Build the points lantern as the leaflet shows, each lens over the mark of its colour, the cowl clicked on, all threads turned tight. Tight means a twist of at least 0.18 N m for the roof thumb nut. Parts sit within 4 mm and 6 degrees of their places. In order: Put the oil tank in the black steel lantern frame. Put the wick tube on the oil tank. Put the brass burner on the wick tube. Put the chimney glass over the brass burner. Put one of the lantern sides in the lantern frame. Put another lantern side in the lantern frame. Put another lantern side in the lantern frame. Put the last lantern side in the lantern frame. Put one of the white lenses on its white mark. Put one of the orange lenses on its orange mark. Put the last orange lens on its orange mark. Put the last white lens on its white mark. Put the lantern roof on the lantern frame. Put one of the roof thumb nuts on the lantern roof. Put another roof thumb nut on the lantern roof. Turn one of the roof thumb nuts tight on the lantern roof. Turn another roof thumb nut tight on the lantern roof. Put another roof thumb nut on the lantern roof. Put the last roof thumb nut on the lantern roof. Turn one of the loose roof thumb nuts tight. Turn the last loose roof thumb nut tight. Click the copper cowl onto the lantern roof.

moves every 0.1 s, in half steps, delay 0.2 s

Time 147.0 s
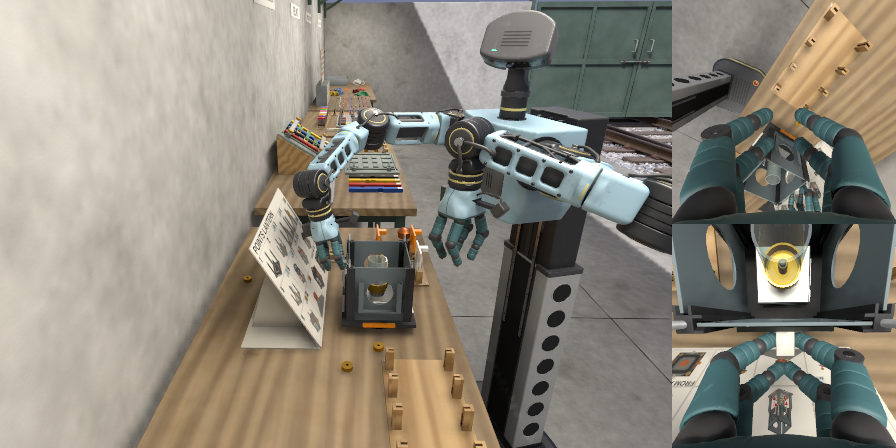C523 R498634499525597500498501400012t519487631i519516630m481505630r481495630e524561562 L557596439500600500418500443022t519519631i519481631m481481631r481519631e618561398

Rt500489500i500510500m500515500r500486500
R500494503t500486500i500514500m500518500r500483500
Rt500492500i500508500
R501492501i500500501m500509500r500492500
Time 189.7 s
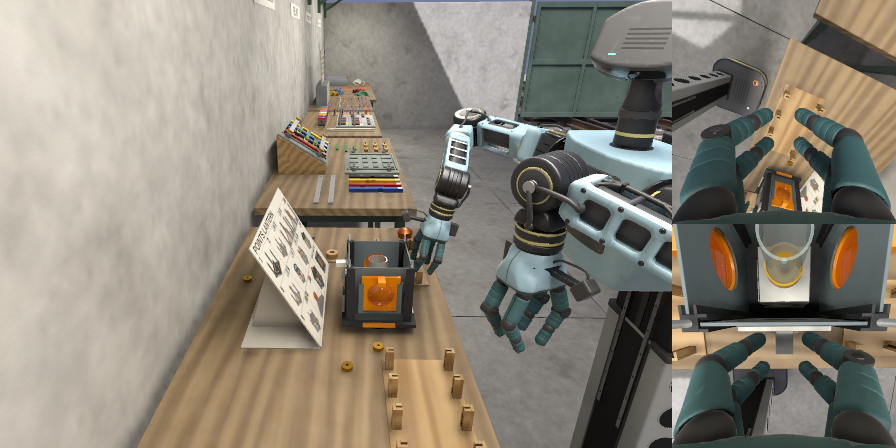C523 R553633498476597501502500600036t518474631i519526631m481525631r481475631e594560566 L564596377500600500406500465022t519519631i519481631m481481631r481519631e613561322

R501404499
R503402500
R503418500
R501440501
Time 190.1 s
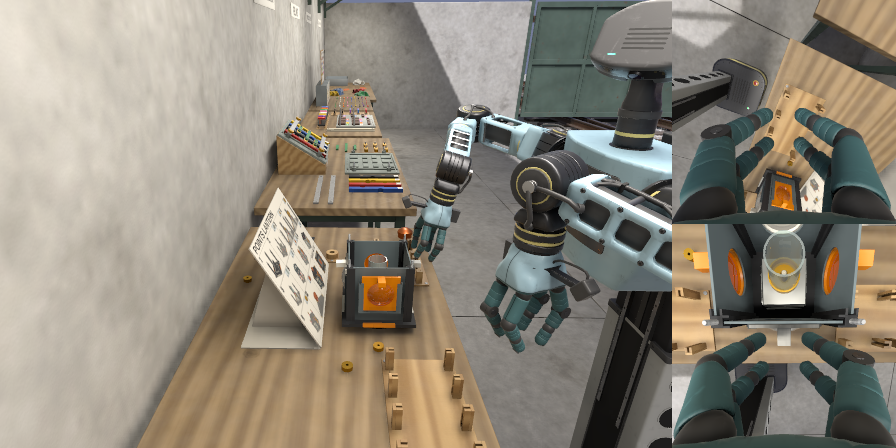C523 R553622498475597501502500600036t518474631i519526631m481526631r481475631e597557567 L564596377500600500406500465022t519519631i519481631m481481631r481519631e613561322

R501468501
hold
R503496500
hold
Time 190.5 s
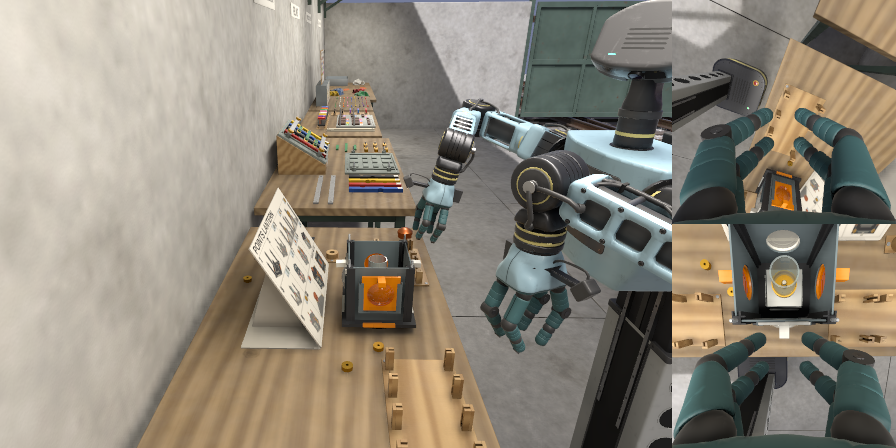C523 R553611498475597501502500600036t518474631i519526631m481526631r481475631e598554567 L564596377500600500406500465022t519519631i519481631m481481631r481519631e613561322

hold
B500498502
B502492507
B503483515
B505473523
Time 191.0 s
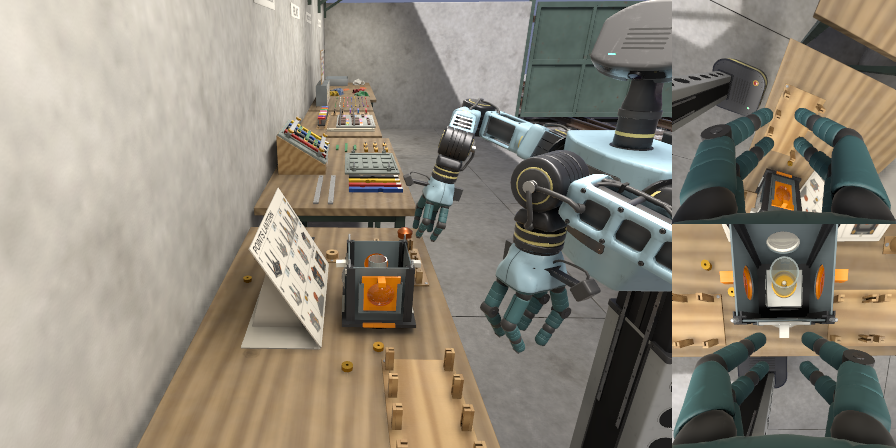C523 R553610498476597501502500600036t518474631i519526631m481526631r481475631e598554567 L564596377500600500407500465022t519519631i519481631m481481631r481519631e614561323

B507464531
B510456538
B511449544
B513444549
